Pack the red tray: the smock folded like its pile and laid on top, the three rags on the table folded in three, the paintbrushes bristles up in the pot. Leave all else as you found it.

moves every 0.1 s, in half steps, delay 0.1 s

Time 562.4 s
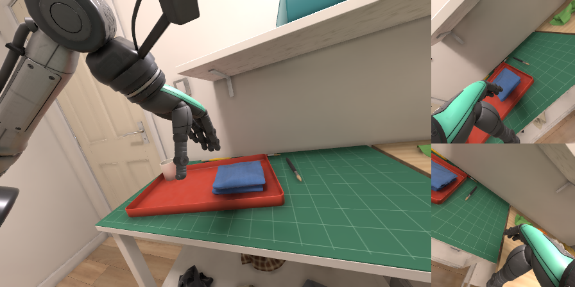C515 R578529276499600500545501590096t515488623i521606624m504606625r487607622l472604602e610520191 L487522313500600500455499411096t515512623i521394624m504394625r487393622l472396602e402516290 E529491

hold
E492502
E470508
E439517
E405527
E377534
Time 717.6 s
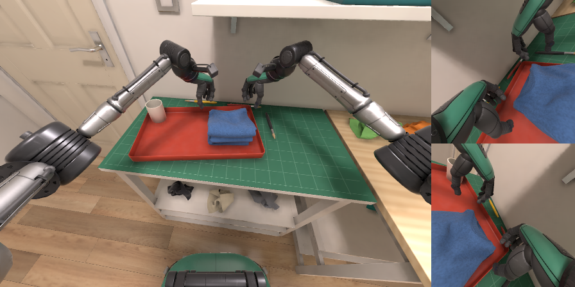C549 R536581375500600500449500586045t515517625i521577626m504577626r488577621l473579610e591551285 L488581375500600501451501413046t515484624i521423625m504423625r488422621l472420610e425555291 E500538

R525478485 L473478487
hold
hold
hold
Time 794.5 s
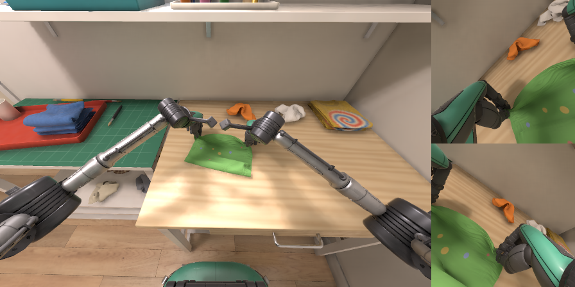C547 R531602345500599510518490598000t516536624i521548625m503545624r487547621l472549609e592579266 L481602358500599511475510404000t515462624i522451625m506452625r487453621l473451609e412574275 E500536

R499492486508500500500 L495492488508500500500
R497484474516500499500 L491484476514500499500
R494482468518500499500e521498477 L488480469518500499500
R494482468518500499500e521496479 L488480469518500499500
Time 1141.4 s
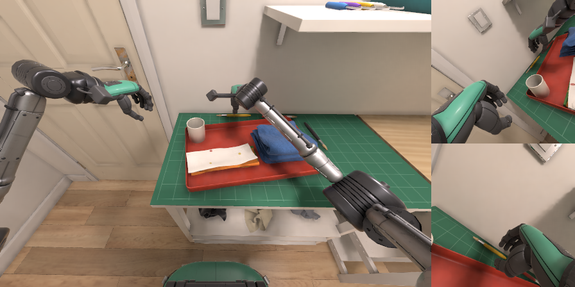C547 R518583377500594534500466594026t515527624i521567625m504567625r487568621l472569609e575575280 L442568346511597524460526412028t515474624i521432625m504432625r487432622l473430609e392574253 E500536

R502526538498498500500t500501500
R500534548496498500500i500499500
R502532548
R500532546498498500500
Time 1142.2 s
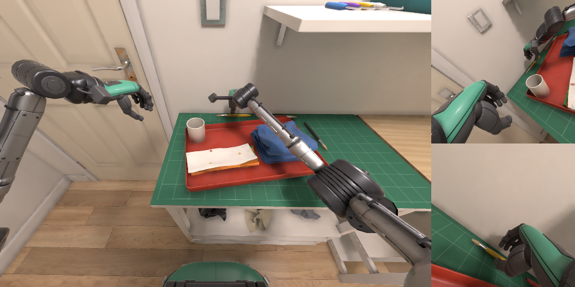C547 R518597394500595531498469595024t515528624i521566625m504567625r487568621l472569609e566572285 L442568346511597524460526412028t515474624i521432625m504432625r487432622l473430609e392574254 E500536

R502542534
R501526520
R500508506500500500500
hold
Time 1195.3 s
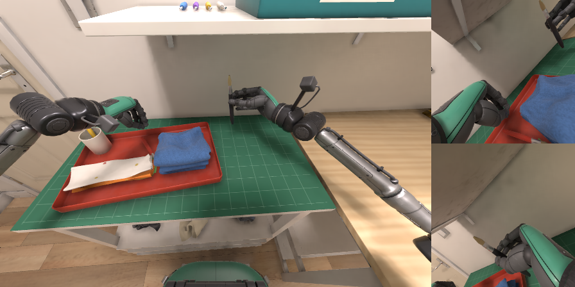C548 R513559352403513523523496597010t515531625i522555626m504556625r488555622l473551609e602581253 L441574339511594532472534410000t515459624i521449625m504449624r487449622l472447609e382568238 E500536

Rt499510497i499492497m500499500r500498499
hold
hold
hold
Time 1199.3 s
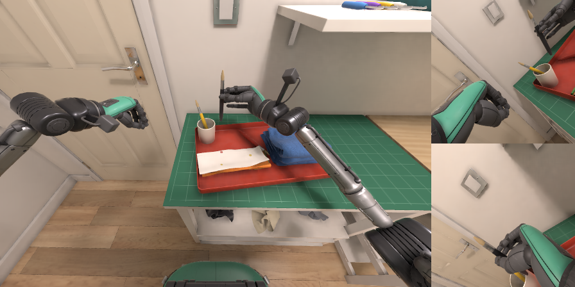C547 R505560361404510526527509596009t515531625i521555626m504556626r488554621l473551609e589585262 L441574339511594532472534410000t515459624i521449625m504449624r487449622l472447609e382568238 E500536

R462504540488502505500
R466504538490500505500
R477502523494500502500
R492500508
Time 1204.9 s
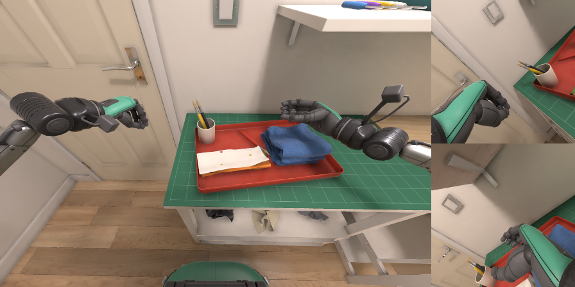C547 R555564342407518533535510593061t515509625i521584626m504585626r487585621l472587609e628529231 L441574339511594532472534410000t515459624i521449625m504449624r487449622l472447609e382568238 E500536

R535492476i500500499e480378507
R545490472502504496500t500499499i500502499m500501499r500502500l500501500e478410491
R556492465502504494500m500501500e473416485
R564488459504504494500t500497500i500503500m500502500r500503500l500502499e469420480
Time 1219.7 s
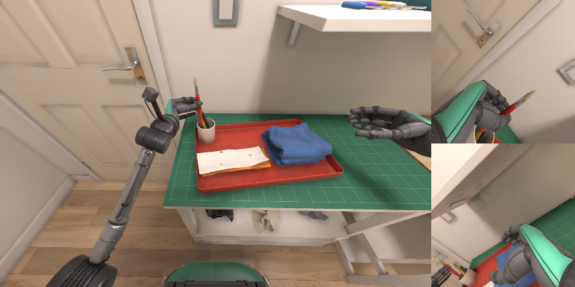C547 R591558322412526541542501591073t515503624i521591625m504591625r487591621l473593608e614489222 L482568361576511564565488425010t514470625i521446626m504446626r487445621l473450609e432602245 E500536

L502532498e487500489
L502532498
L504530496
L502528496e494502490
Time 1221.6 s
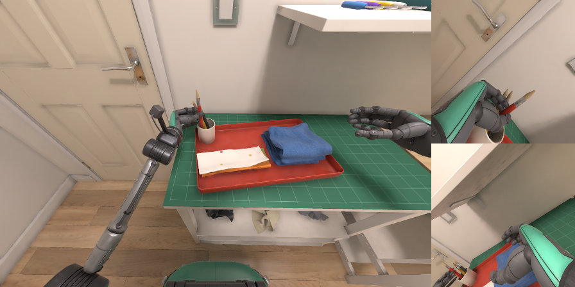C547 R591558322412526541542501591073t515503624i521591625m504591625r487591621l473593608e614489222 L483578361576511564565488425011t514471625i521445625m504445626r487445621l473450609e429602240 E500536

Lt500501500i500498500m500498500r500498500l500498500
Lt500502499i500498499m501498500r500497500l500497500
Lt500503500i500497500m500497500r500496500l500496500
Lt500507499i500490500m500489499r500489500l499488500
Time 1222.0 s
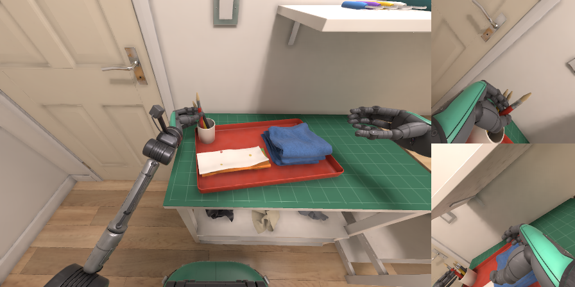C547 R591558322412526541542501591073t515503624i521591625m504591625r487591621l473593608e614489222 L483578361576511564565488425016t514473625i521443625m505442626r487442621l473447609e429602240 E500536

Li500488500m500489499r500488500l499483500
Lt501502500m500491500l500487500
Lt501499500l500491500
Ll501495500
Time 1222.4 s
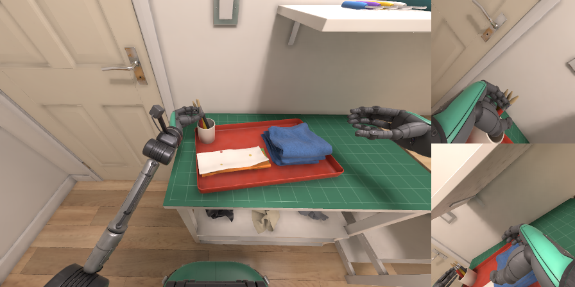C547 R591558322412526541542501591073t515503624i521591625m504591625r487591621l473593608e614489222 L483578361576511564565488425032t515477624i521431625m505431625r487431621l472431609e429602240 E500536

hold
Lt500499500
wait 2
L479496483
L458490468t500503500i500497500m499497500r501497500l500497500
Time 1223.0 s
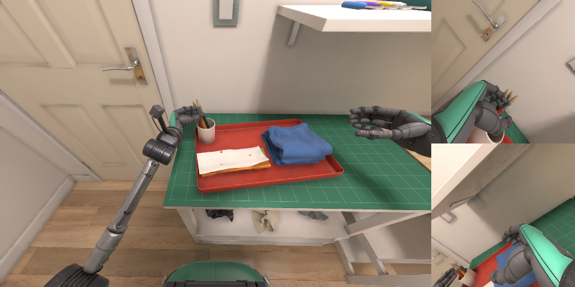C547 R591558322412526541542501591073t515503624i521591625m504591625r487591621l473593608e614489222 L482578360576511564565488425030t515476624i521431625m505431626r487430621l473428609e428602239 E500536

L448486461t500504500i500496500m499496500r501496500l500496500
L448482463t500502500i500498500m500497500r500497500l500498500
L450480464t500506500i500494500m500494500r500494500l500494500
L452478464t500502500i500498500m500498500r500498500l500498500e446482471
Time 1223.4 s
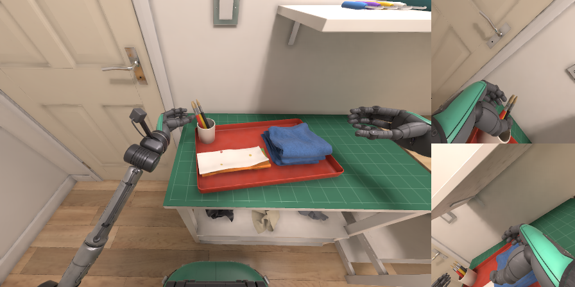C547 R591558322412526541542501591073t515503624i521591625m504591625r487591621l473593608e614489222 L472575352576511564565488425037t515479624i521428625m504427626r488427621l473425609e419601231 E500536

L450476466500502500500t500507500i500493500m500493499r500493500l500493500
L446476469500504502500t500502500i500498500m500498499r500498500l500499500
L445476475502512508500t500507500i500493500m500493500r500494500l500495500
L443476479503520514500t500502500i500498500m500499500r500499500l500499500
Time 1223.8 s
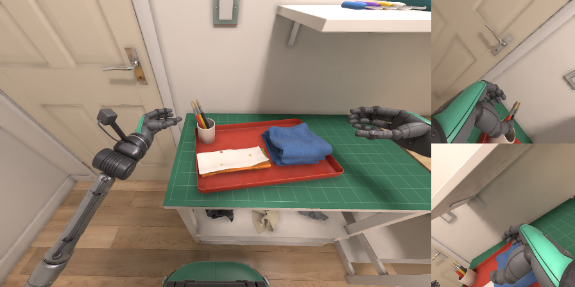C547 R591558322412526541542501591073t515503624i521591625m504591625r487591621l473593608e614489222 L462570344577512562563489424048t515484624i521422625m504422625r488421621l473419609e404594225 E500536

L439476483503524518500t500507500i500493500m500494500r500493500l500493500
L437476483503524518500t500502500i500499500m500498500r500498500l500497500e379364488
L439476483503524516500t500507500i500494500m500493500r500493500l500494499
L445476485503522516500t500511500i500490500m500490500r500490500l500492497
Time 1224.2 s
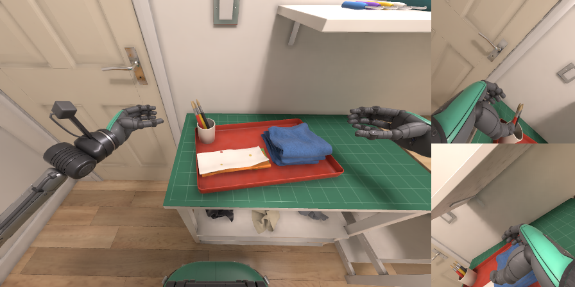C547 R591558322412526541542501591073t515503624i521591625m504591625r487591621l473593608e614489222 L450566339585521549551497414058t515490624i521417625m504416625r488416621l472413610e380567221 E500536

L467484490503516510500t500515500i500485500m500485500r500485500l500488495
L492492496t501516499i499486500m500483500r500484500l500487494
Lt501513498i499490499m500487500r500491500l500490495
Li500495499r500494500
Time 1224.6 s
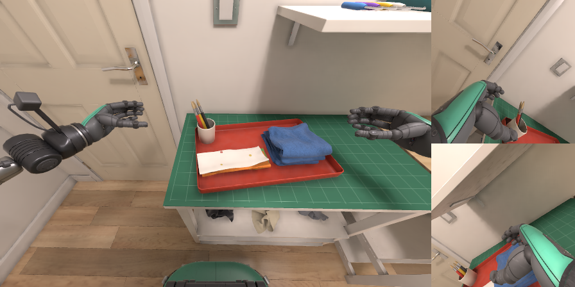C547 R591558322412526541542501591073t515503624i521591625m504591625r487591621l473593608e614489222 L444563337588526541542500409094t515507624i521399625m504398625r487398622l472399604e374553220 E500536

Lt500503499i500496499r500496500
hold
hold
L498502500
hold
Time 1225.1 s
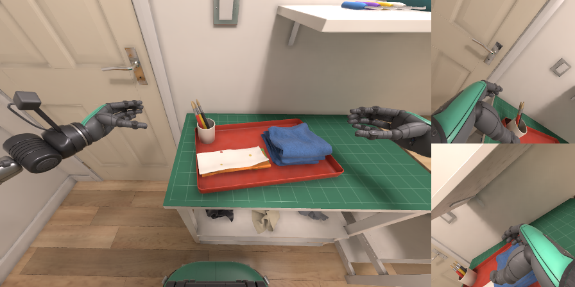C547 R591558322412526541542501591073t515503624i521591625m504591625r487591621l473593608e614489222 L444563337588526541542500409096t515512623i521394624m504394625r487393622l472396602e374553220 E500536

hold
hold
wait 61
R517492485500504498500t500499500i500501500m500501500r500501500l500501500
R537484470500508496500t500498500i500502500m500502500r500503500l500502500
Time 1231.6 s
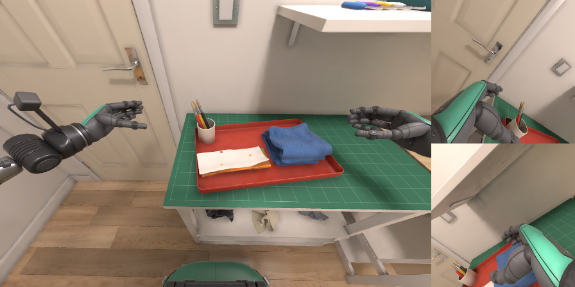C547 R591558322412526541542501591073t515503624i521591625m504591625r487591621l473593608e614489222 L444563337588526541542500409096t515512623i521394624m504394625r487393622l472396602e374553220 E500536

R544478462498510496500t500494500i500506500m500506500r500506500l500504498e474476469 L500498498
R544478462498510496500t500498500i500502500m501502500r500502500l500501500e478482463
R544480464498508496500t500494500i500506500m501506500r500506500l499506498e484490457
R544480464498508496500t500498500i500503500m500503500r500503500l499504498e487498451
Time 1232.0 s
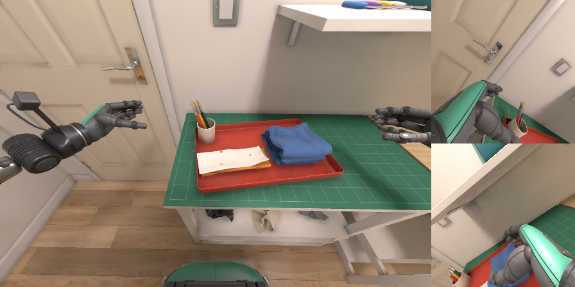C547 R601554315417529547549500587081t515498624i521595625m504595626r487595621l473595607e609484216 L444563337588526541542500409096t515512623i521394624m504394625r487393622l472396602e374553220 E500536

R544482464496510496500t500493500i500504501m500508500r500507500l500506497e487504447
R544480462496510496500t500498500i500502500m500503500r500502500l500503498e484500455
R544480462498508496500t500494499i500506499m500507500r500506500l499507497e482498459
R540482466498508496500t501495499i500505499r500506500l499505497e482498469
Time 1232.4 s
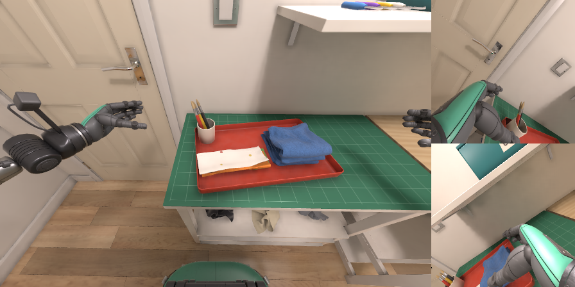C547 R612550307421533552555500583094t515492624i521600626m504602626r487602622l472601604e606484204 L444563337588526541542500409096t515512623i521394624m504394625r487393622l472396602e374553220 E500536

R525488481l500503499
R510494494i500503499
Rl501500500
Rl500501500
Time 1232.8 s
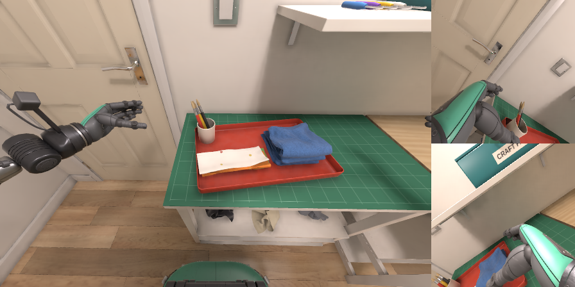C548 R616548304423534554557500582096t515488623i521605624m504606626r487607622l472604603e605483201 L444563337588526541542500409096t515512623i521394624m504394625r487393622l472396602e374553220 E500536

hold
hold
hold
hold
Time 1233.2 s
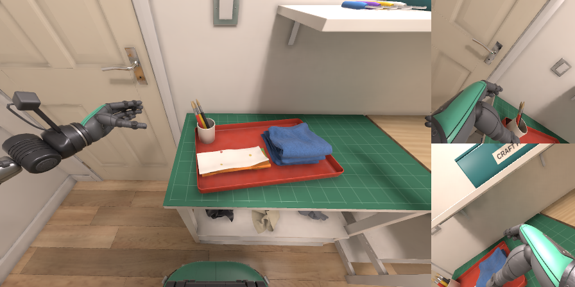C547 R616548304423534554557500582096t515488623i521606624m504606626r487607622l472603603e605483202 L444563337588526541542500409096t515512623i521394624m504394625r487393622l472396602e374553220 E500536

hold
hold
hold
hold
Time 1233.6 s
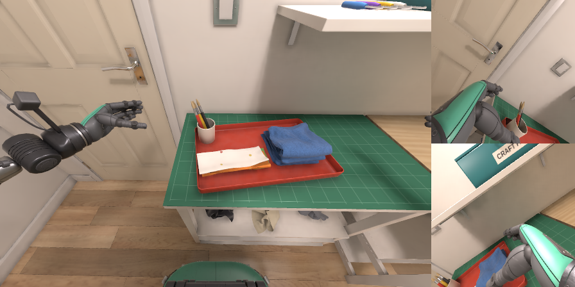C547 R616548304423534554557500582096t515488623i521606624m504606626r487607622l472603603e605483202 L444563337588526541542500409096t515512623i521394624m504394625r487393622l472396602e374553220 E500536

hold
hold
hold
hold
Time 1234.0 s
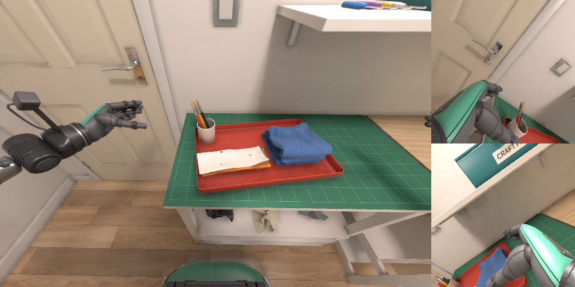C547 R616548304423534554557500582096t515488623i521606624m504606626r487607622l472603603e605483202 L444563337588526541542500409096t515512623i521394624m504394625r487393622l472396602e374553220 E500536

done
